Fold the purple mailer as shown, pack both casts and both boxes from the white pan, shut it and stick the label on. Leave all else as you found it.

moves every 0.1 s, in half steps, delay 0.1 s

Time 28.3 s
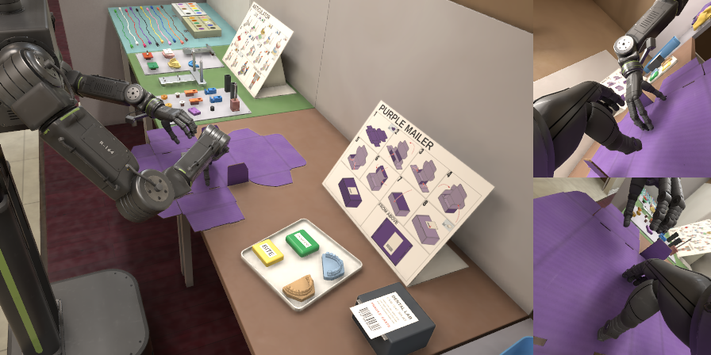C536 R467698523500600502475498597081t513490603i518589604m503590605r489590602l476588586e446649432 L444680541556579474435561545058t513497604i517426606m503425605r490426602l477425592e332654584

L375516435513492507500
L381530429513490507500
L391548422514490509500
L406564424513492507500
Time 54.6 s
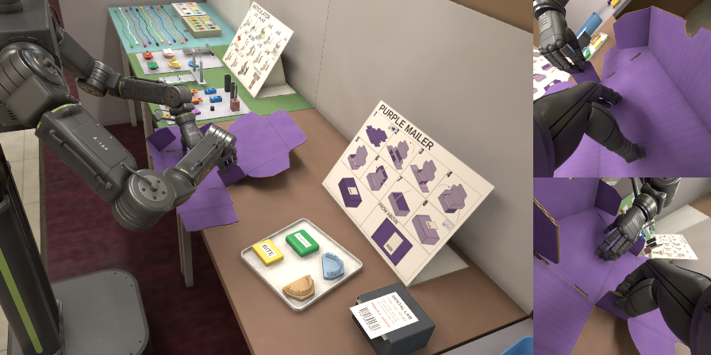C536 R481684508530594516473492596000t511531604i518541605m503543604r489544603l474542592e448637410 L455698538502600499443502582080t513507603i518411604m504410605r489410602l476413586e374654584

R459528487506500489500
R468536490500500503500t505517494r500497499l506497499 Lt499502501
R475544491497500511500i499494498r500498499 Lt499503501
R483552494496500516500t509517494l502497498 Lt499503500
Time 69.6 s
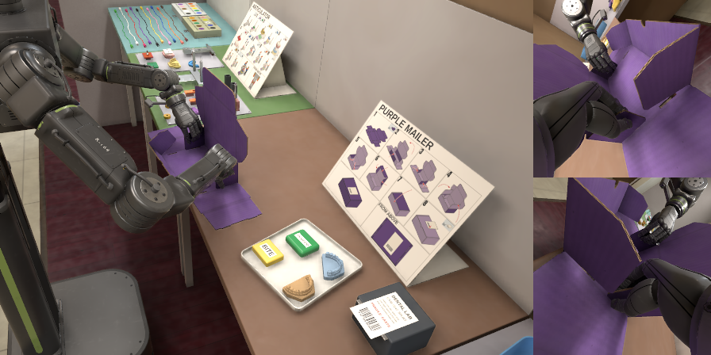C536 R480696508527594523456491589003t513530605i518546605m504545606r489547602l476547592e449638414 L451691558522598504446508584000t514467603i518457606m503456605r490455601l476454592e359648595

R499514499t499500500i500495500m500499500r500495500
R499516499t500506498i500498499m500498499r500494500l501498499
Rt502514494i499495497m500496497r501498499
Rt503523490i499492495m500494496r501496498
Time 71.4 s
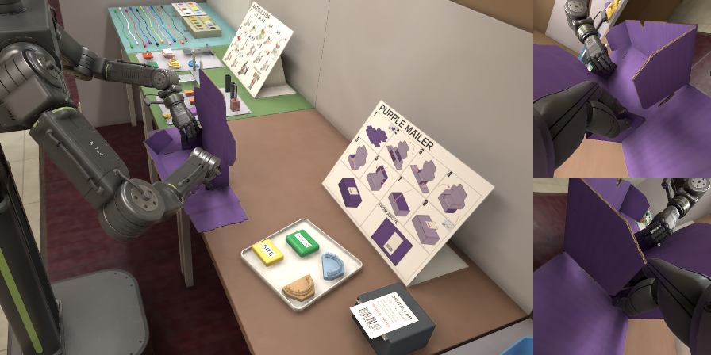C536 R471697505530593520465491593000t512533604i517543604m504544605r490544603l477546592e444639407 L448691557522598501456508590000t513467604i518457606m503456605r490455601l476454592e359646596

R489510494
hold
hold
hold
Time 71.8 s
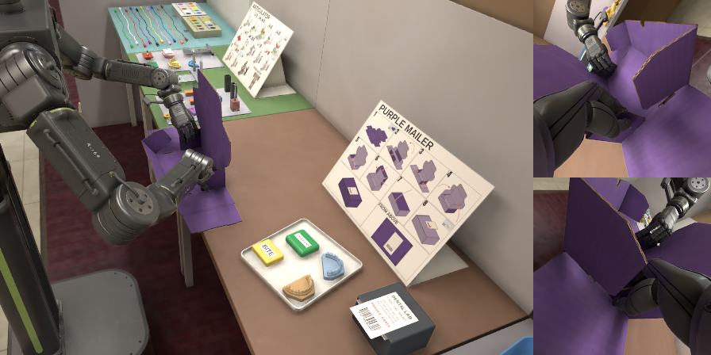C536 R470697505530593520467491594000t512533604i517543604m504544605r490544602l476546592e444639407 L447691557522598501458509590000t513467604i518458606m503456605r490455601l476454592e359646596

Ri500493497r500495497l500498499 Lt501486494i499511495m501504498r500501500
Lt499500500i500501500m500501500r500500501l500499500
Lt500501500i500499500m500499500r500499500
Lt500501500i499498500m499498500r500498500l500498500
Lt500501500i500498500m500497500r500497499l500497500
Lt500502500i500497500m500497500r500496500l500497500
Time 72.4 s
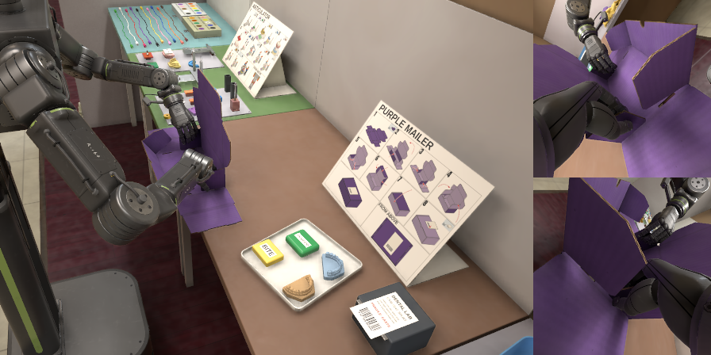C536 R470697505530593520467491594000t512533604i518543604m504544605r489544602l476546592e444639407 L447691557522598501458508590002t513470604i518455606m503454605r490453601l476452592e359646596

Lt500509500i499487500m500491500r500491500l500494500
Lt500514500i499484500m500488500r500486501l499488500
Lt500518500i499484499m500486500r500482501l499486501
Lt500519500i500482499m500485500r500481501l500482501
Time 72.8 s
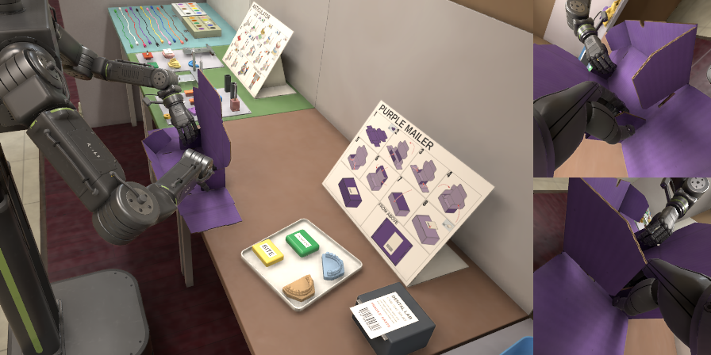C536 R470697505530593520467491594000t512533604i518543604m504544605r489544602l476546592e444639407 L447691557522598501458509590027t513482604i517441606m503443605r490440602l476441592e359646596

Lt500515500i500485499m500484500r500485500l499483500
Lt500508500i500489500m500487500r500492500l501488499
Ri499494498m500493496l501498500
Lr500499500
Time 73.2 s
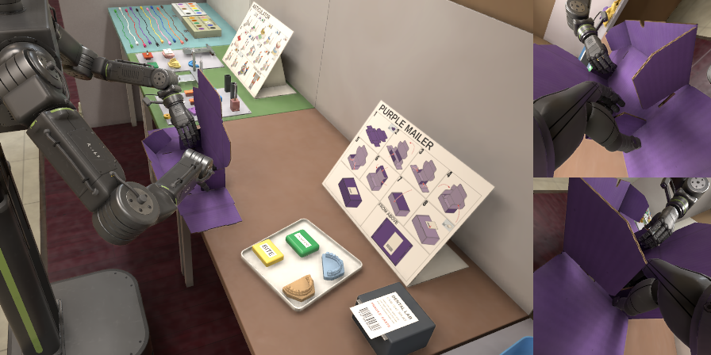C536 R470697505530593520467491594000t512533604i518543604m504544605r489544602l476546592e444639407 L447691557522598501458509590056t513495604i517426605m503427605r490426602l476425592e359646596

hold
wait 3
L499478499
L496438499
L490410482496498501500
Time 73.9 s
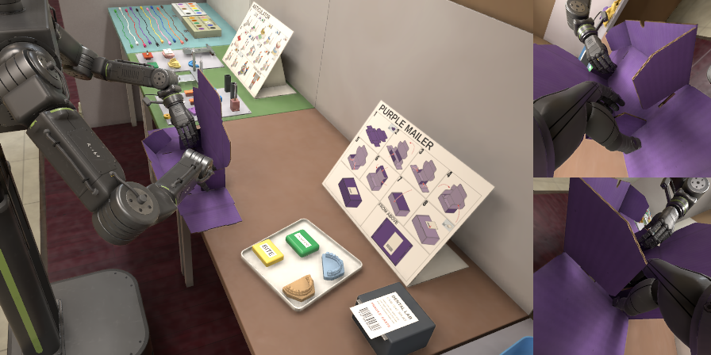C536 R469697505530593520467491594000t512533604i517543604m504543605r489544602l476545592e444639407 L447690557522598501458509590057t513495604i517426605m503426605r490425602l477425592e359646597

L488400453487496504500
L482414422479492510500
Rt507520491i500495498r502494497l502497499 L477434399474492511500
L463458394470490512500
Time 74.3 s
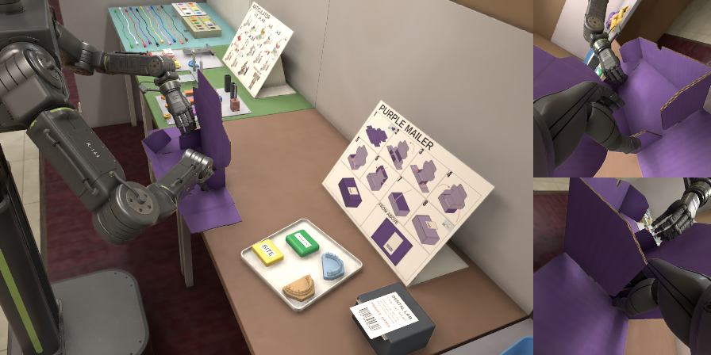C536 R469697505530593520467491594000t512533604i517543604m504543605r489544602l476545592e444639407 L445676549519598495455513588057t513495604i517426605m503426605r490425602l477425592e360644598

L440478402469490511500
L419494414469490511500
L402506428469490511500
L395522441469490511500
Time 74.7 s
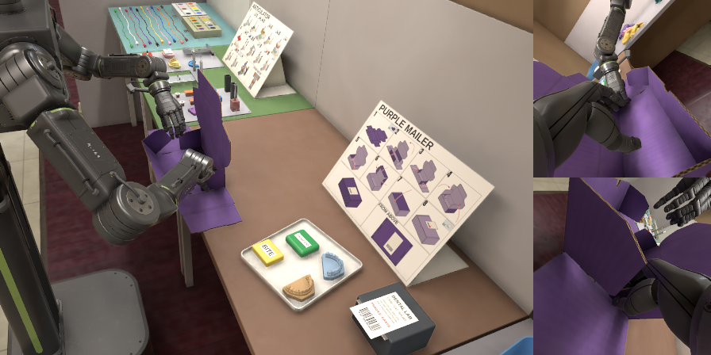C536 R470697505530593520467491594000t512533604i517543604m504543605r490544602l476545592e444639407 L436672534514597481449524583057t513495604i517426605m503426605r490425602l477425592e353647596

L395540449470490512500
L418552462474492511500
L458560480
L500556500
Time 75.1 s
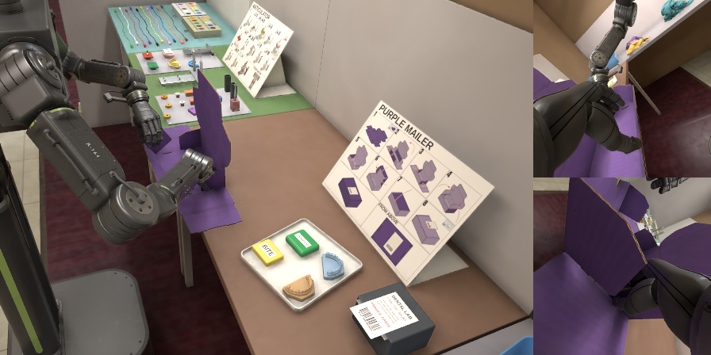C536 R469697505530593520467491594000t513533604i517543604m504543605r490544602l476545592e444639407 L421678526510594467444533576057t513495604i517426605m503426605r490425602l477425592e340647594

L531540514
L549518522
L562494526
Ri500496499r500495497 L561484525
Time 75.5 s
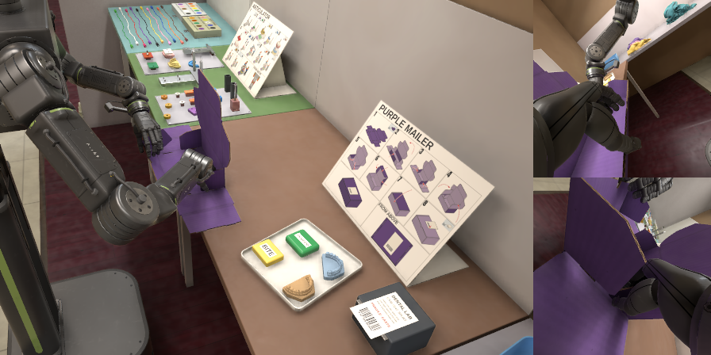C536 R469697505530593520467491594000t513532604i517543604m504543605r490544602l477545592e444639407 L425684528509593465443534575057t513496604i517426605m503426605r490425602l477425592e344649593

L548484520
L531488512t498500500
L515494507
R496512499501502496500
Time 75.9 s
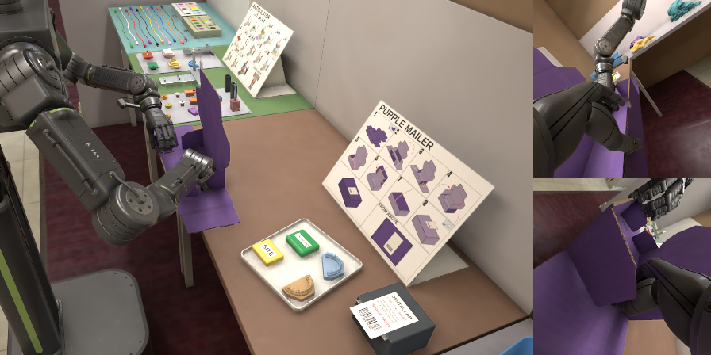C536 R469697504530593520467491594000t513532604i517543604m504543605r489543601l477544592e444639407 L432682531509593465443534575058t514496604i517426605m503426605r490425602l477425592e349650593

R494512497504502487500
R494512497509502477500 Lt498499500
R493514496512502472500
R493514496512502469500
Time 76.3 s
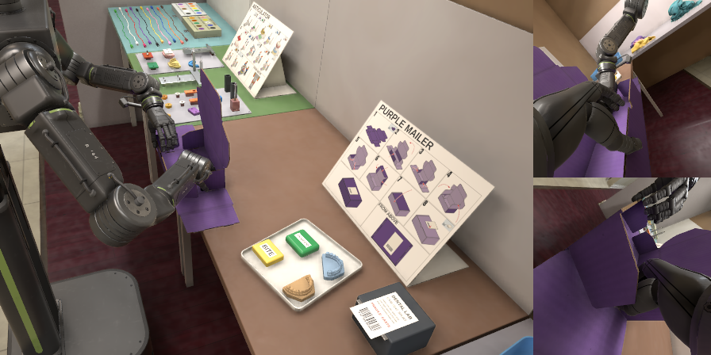C536 R469697504536591522467490594000t513532604i518543604m504543605r489543601l477544592e441640405 L433682531509593465443534575058t513496604i517426605m503426605r490425602l477425592e349650593

R493514496512502469500t502521490i499492496m500495497r501499500l500499500 Lt498498501
R496514496510502473500 L493498496
R496514496 L482496490
L466480497497500500500e472488508
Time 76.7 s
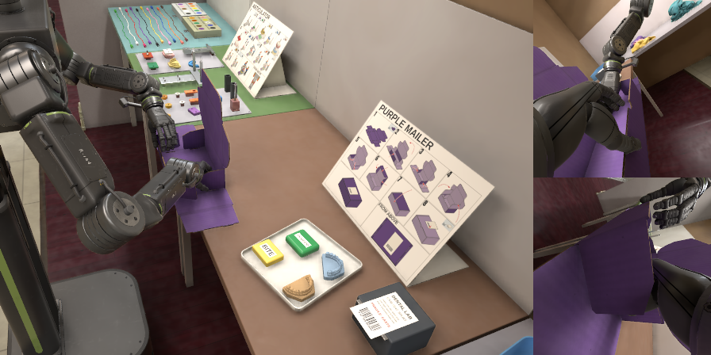C536 R469697504550582528466489593000t512533604i517543604m504543605r490544602l476545592e436643403 L433681531509593465443534575057t512495605i517426605m503426605r490425602l477425592e349649593

Rt503521491l502497499 L453450515496504501500e462468526
L450438546494508503500t500500499e456450541
L454446579494510503500t501501499
L462468604493512504500
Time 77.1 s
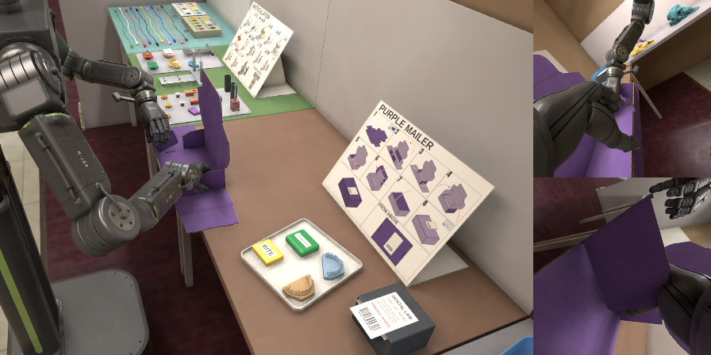C536 R469697504552581528466489593000t512532604i517543604m504543605r490544602l476544592e435643403 L426675534508593463444535575056t511494605i517426605m503426605r490425602l477425592e342643598

L469486620493512504500
L472498623492508500500
L473508618490500493500
L472518609487492484500
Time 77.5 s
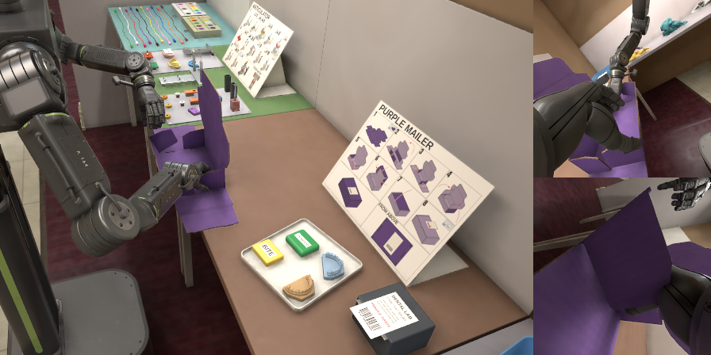C536 R469697504552581528466489593000t512532604i517542604m504543605r490544602l476544592e435643403 L421672552505591459448537577057t512495604i517426605m503426605r490425602l477425592e336635603

Rt505521491i500493497r500497499 L469526600485482476500
L468532593485478470500
L466538589485474467500
L471534573486478472500
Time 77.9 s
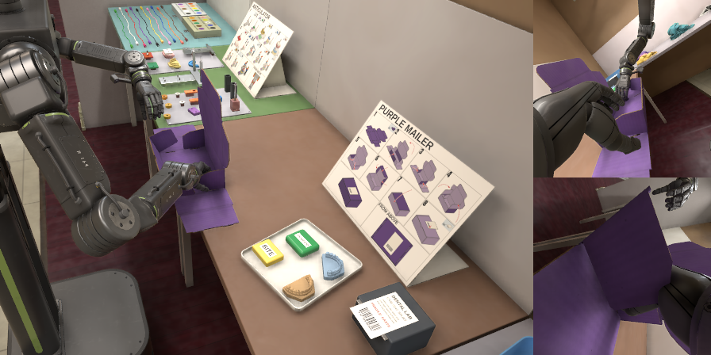C536 R469697504552581528466489593000t512532604i517542604m504543605r490544602l476544592e435643403 L417676567520586453447550569057t512495604i517426605m503426605r490425602l477425592e326634600

L480524548492484480500
hold
hold
L499502501
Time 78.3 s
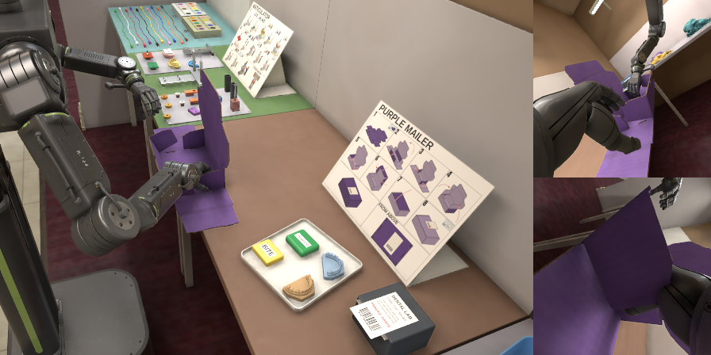C536 R469697504552581528466489593000t512532604i517542604m504543605r490544602l476544592e435643403 L414679575533581451448559562057t512495604i517426605m503426605r490425602l477425592e322636596

hold
L500500500
L500496475501500501500
L501488432504502504500
L503484388506504506500e491486506
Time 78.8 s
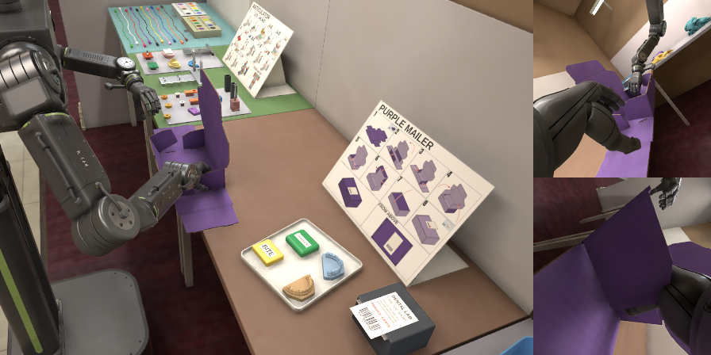C536 R469697505552581528466489593000t512532604i517542604m504543605r490544602l476544592e435643403 L414679574532581451447558562057t512495604i517426605m503426605r490425602l477425592e321636596

L504480361508504506500
L512486352510504507500
L524496350510504507500
L536508350508506506500
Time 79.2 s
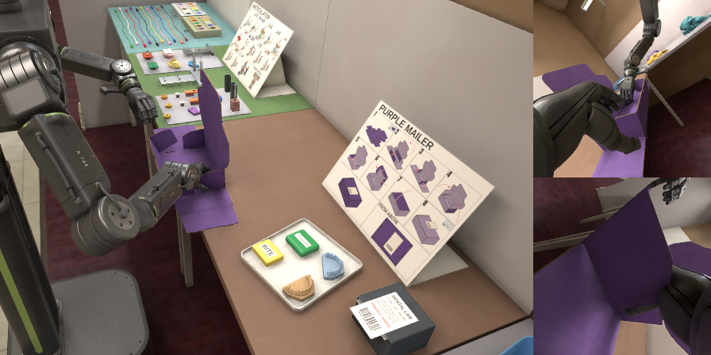C536 R469697504552581528466489593000t512532604i517543604m504543605r490544602l476544592e435643403 L415678554528585455446553566057t512495604i517426605m503426605r490425602l477425592e323635598

L546514352508506506500
L551518352508506506500
L554520355508506506500
R501510499496502507500 L561520359508504506500
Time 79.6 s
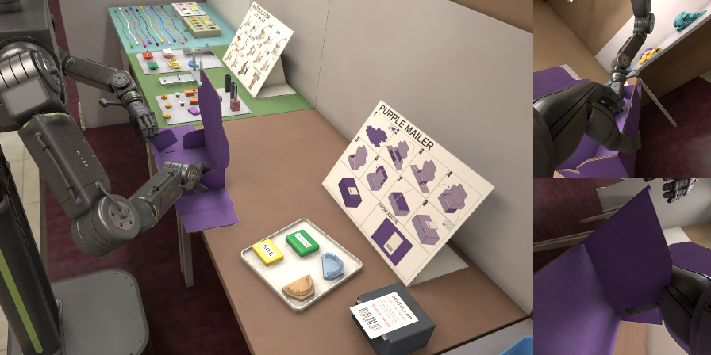C536 R469697504552581528466489593000t512532604i517543604m504543605r490544602l476544592e435643403 L422680532523588458447548570057t512495604i517426605m503426605r490425602l477425592e335646593

R503510500487504518500t506521491i500494498m500495498r500496498l503497499 L574518366507504504500
R503508500484504524500 L578510393
R503508500486504520500 L573498437
R501510499 L558490477
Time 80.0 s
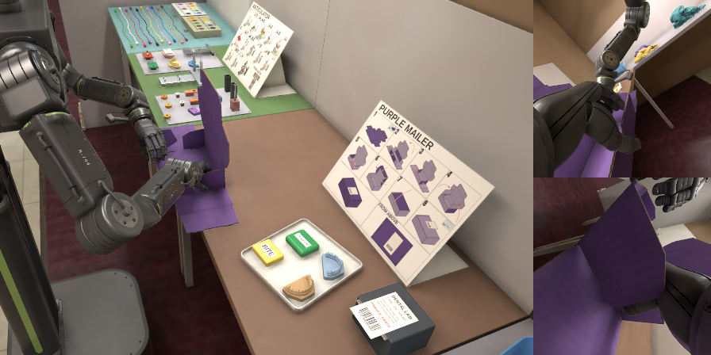C536 R469697505546586523468492594000t513532604i516543604m504543605r489543601l478544592e439642405 L432683513520589460447544572057t512495604i517426605m503426605r490425602l477425592e349658582

Rr501497499l500499499 L547488502e543510486
L535490507
Rl498499500 L527492507
L518496504
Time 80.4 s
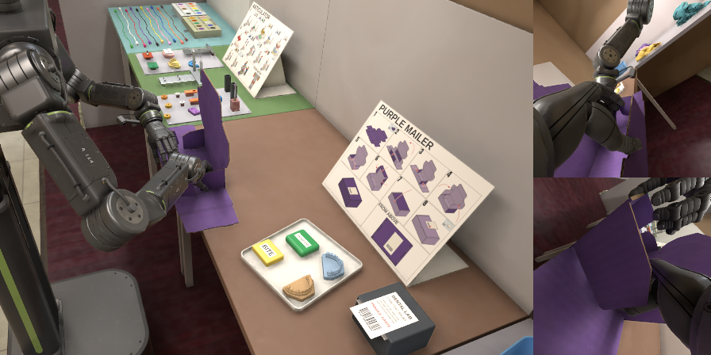C536 R469697505543588521468493595000t513532604i516543604m504543605r489543602l478544591e439642405 L439681512520590460447544572058t513497604i517426605m503426605r490425602l477425592e355659580

hold
R499512499500502497500
R497512497502502487500 Lt498498500
R496512496504504479500
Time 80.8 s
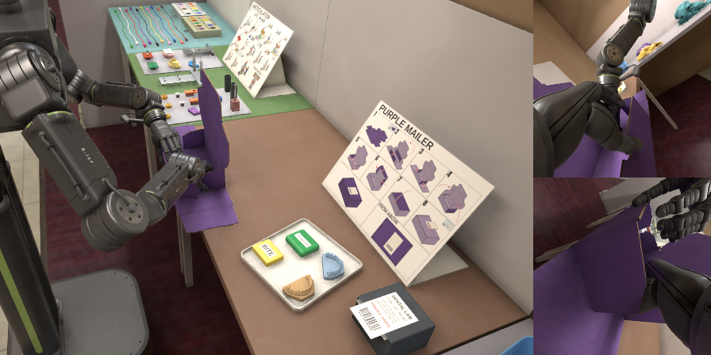C536 R469697505544587521469493595000t513532604i516543604m504543605r489543602l477544592e438643405 L441681512520590460447544572058t514497604i517426605m503426605r490425602l477425592e356659580

R494514497505504473500 Lt498497501
R494514497505504470500m500495497l500497499
R494514497503504469500
R496514496503504475500t502521491i500492497r500498499l502498499 Lt498497500
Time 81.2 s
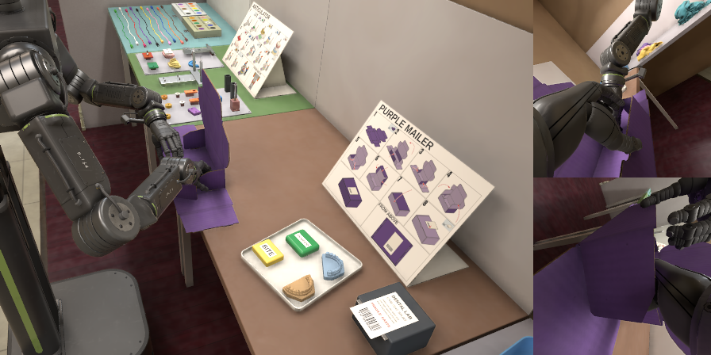C536 R469697505556580523469495595000t513532604i516542604m503543605r489543602l475543592e432647404 L441681512520590460447544572058t513496605i517426605m503426605r490425602l477425592e356659580

hold
R499512496500502492500
hold
Lt497498499
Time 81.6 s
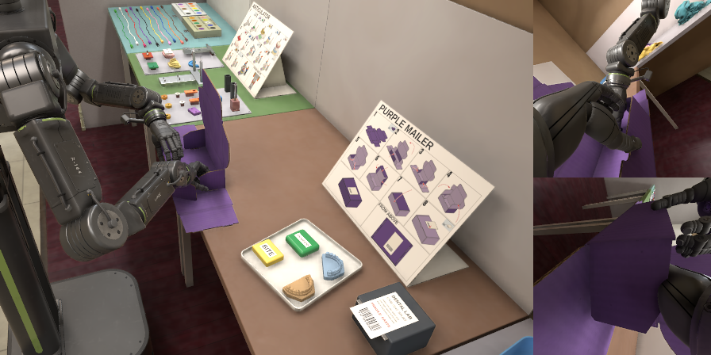C536 R468697505563574523470496595000t512532604i516542604m503543605r489543602l476543592e429649404 L441681513520590460447544572057t513495605i517426605m503426605r490425602l477425592e356659580

Rt504521490i501492496r501497499l500499500
hold
L491498503
Rl501498499 L474496508
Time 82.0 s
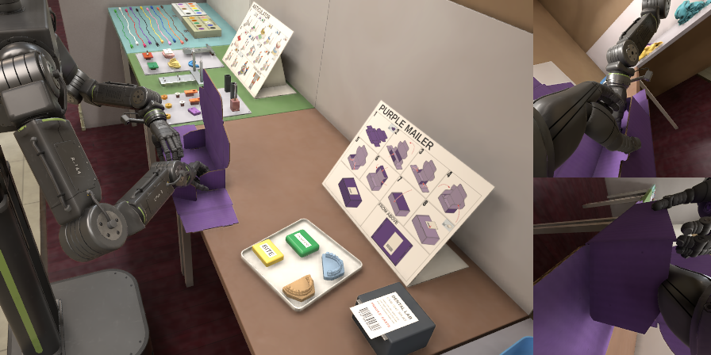C536 R469697505564574523470496595000t513532604i517543604m503543605r489543602l476543592e429649404 L441681513520589460447544572057t512495604i517426605m503426605r490425602l477425592e356659580

L466496511t498499500
L472496508
L483498503t501501500
Lt502502500
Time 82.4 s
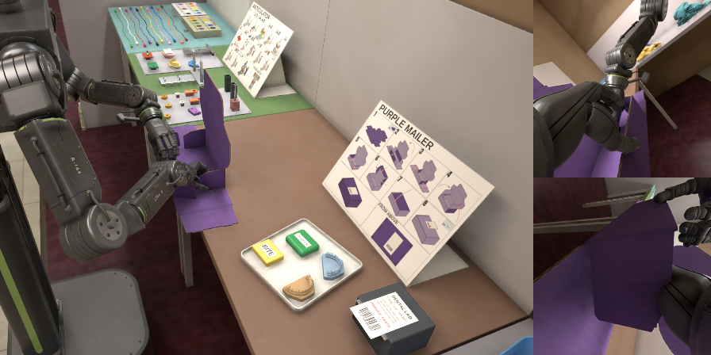C536 R469697505564573523470496595000t513532604i517543604m503543605r490543602l476543592e429649404 L437681514521589460447544572055t510494604i517426605m503426605r490425602l477425592e352658582

hold
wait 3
L500502500
hold
hold
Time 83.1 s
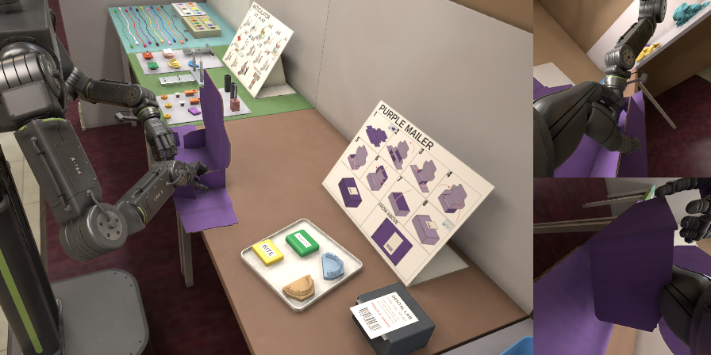C536 R469697505564574523470496595000t513532604i518543604m503543605r490543602l476543592e429649404 L436681514520589460447544572057t512496604i517426605m503426605r490425602l477425592e352658582

hold
hold
L478484532
L458468566499500499500
L445462598497500497500
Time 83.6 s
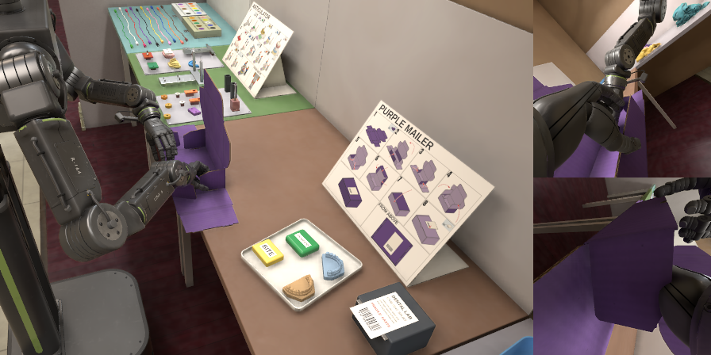C536 R469697505564574523470496595000t513532604i518543604m503543605r490543602l476543592e429649404 L435680516520590460447544572057t512496604i517426605m503426605r490425602l477425592e349656586

L444468614494500497500
L446480622494502497500e421420566
L450490627
L455496631496502496500
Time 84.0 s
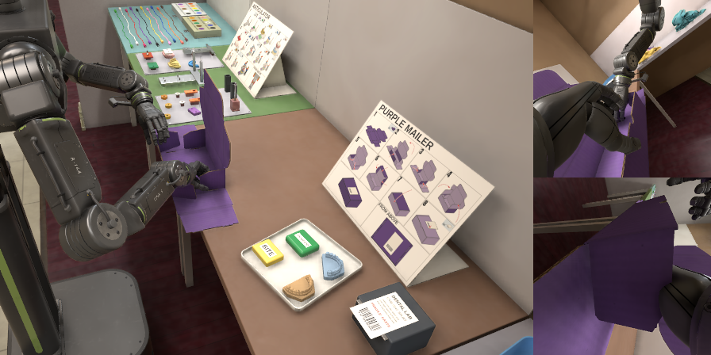C536 R469697505564574523470497595000t513532604i518543604m503543605r490543602l476543592e429649404 L427675534522588458448547571057t512496604i517426605m503426605r490425602l477425592e337644597

L456502632496500496500
L457508634494500494500
L460518634493498493500
L462530633489494489500
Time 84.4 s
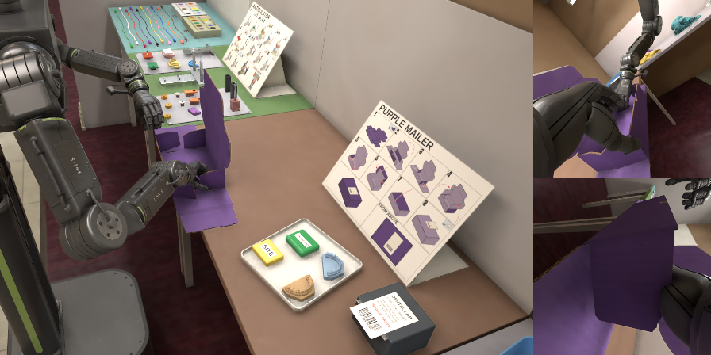C536 R469697505564574523470497595000t513532604i518543604m503543605r490543602l476543592e429649404 L420676554523587456449550570057t512496604i517426605m503426605r490425602l477425592e328635600

L465542630487490484500
L466552628486488483500
L470564621486488480500
L476582604486488480500
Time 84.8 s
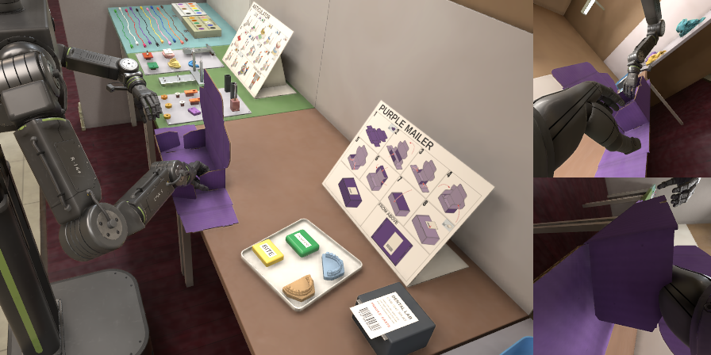C536 R469697505564574523470497595000t513532604i518543604m503543605r490543602l476543592e429649404 L415682574532581451450558564057t512496604i517426605m503426605r490425602l477425592e324638596

L488596579486488480500
L515582541489490486500e555558471
L541558505e558544479
L554530475e547530488
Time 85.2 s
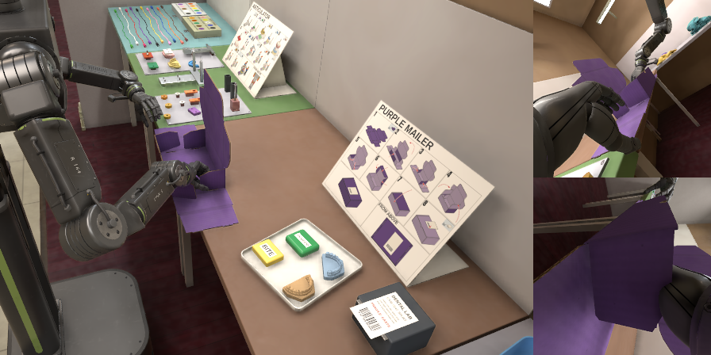C536 R469697505564574523470497595000t513532604i518542604m503543605r490543602l476543592e429649404 L414695586543574447453568557057t512496604i517426605m503426605r490425602l477425592e331647591

L551512461
L536500465
L519488476503500500500
L511456486507502504500
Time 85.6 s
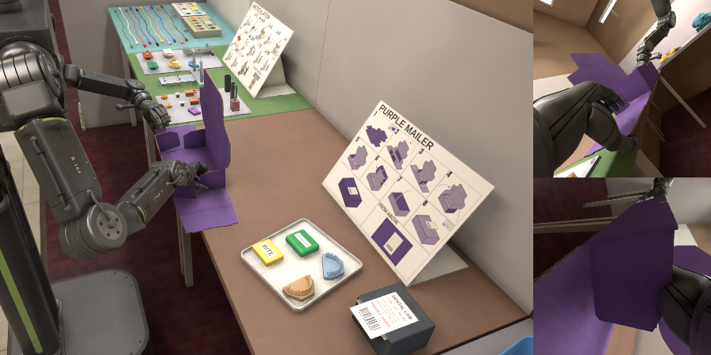C536 R469697505564574523470497595000t513532604i518542604m503543605r490543602l476543592e429649404 L421697582543573447453568556057t512496604i517426605m503426605r490425602l477425592e335650589

L510424487511506509500
L517400478515508513500t501499501
L526392466518510513500e487438555
L533394451518510513500t500498501
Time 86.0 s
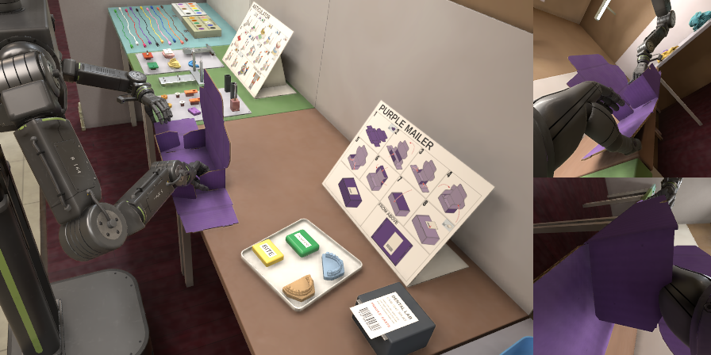C536 R469697505564573523470497595000t513532604i518542604m503543605r490543602l476543592e429649404 L423686580538578451452562561059t513497604i517426605m503426605r490425602l477425592e332643595

L537402438518510513500
L539414425518510513500
L541424416520510514500t499497500
L539436406520510512500
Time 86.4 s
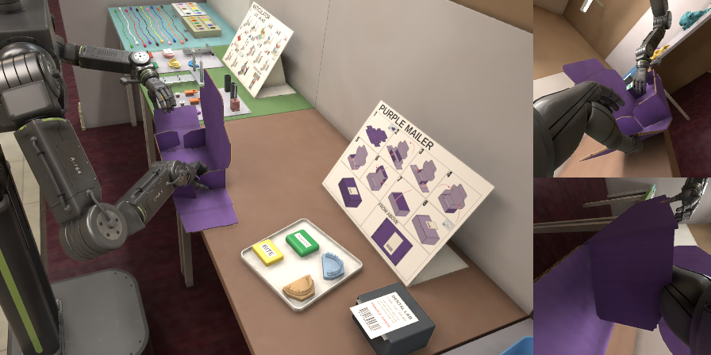C536 R469697505564573523470497595000t513532604i518542604m503543605r490543602l476543592e429649404 L429672571530586458451552570059t513497605i517426605m503426605r490425602l477425592e335636602

L538450399520508512500t499496500
L538464393520508512500
L537476394520508512500
L528486420
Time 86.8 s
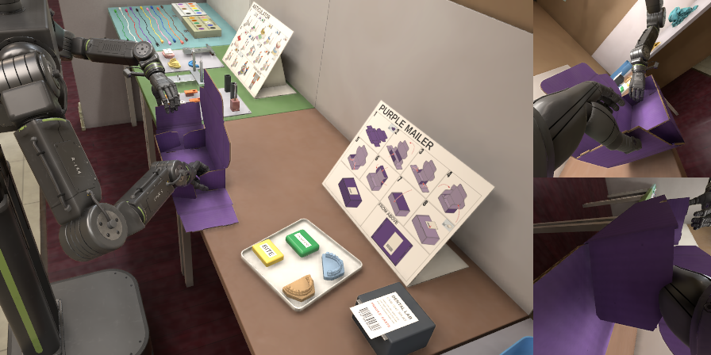C536 R469697505564574522470497595000t513532604i518542604m503543605r490543602l476543592e429649404 L434665556521592466451540578057t512496605i517426605m503426605r490425602l477425592e346636604

L513494456510504504500
L487504513514504503500
L464512558521506504500t500499500i500503500m500503500r500502500l500502500
L455512591520506506500t501496500m500501500r500506500l500505500
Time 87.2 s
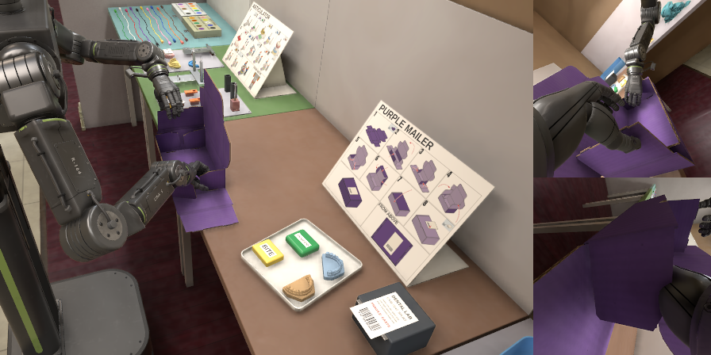C536 R469697505564574523470497595000t513532604i518542604m503543605r490543602l476543592e428649404 L436664551518595473452532582056t512495605i517426605m503426605r490425602l477425592e348636605

L455508606515506507500t502484499i500509500m501504500l500504500
L461502611510504507500t503469495i500515499m501507499l500501499
L462500613507502507500t503463490i500519498m500510499l499498498
L463500614507502507500t499510500i500496500m500501500r500499500l499496499
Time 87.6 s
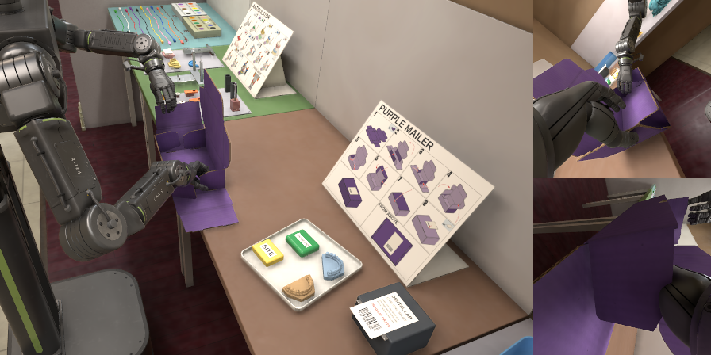C536 R469697505564574523470497595000t513532604i518542604m503543605r490543602l476543592e429649404 L429666567514597480454524585028t514476603i517438605m504431605r490431602l478433594e341627609

L463500614507502507500m500497501
L463500614507502507500t498527505l500497499
L466498609507502507500l500499499e484458513
L474498579
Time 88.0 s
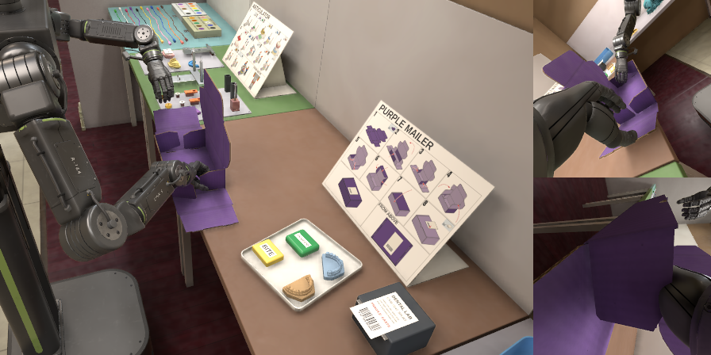C536 R469697505564574523470497595000t513532604i518542604m503543605r490543602l476543592e429649404 L423666585510598483454520586046t512489604i517431605m504431605r490430602l477428592e337620611

L485498545t500501500
hold
hold
hold
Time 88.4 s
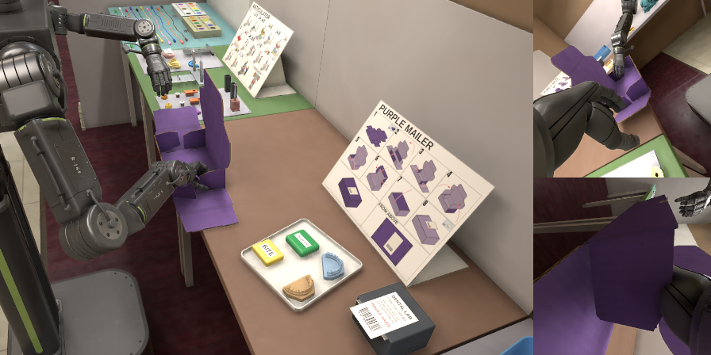C536 R469697505564574523470497595000t513532604i518542604m503543605r490543602l476543592e429649404 L420666593508598484454518587048t512491605i517431605m504430605r490430602l477428592e337618612

hold
hold
hold
L501498496
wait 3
L503530509496500499500
L505562517490500496500
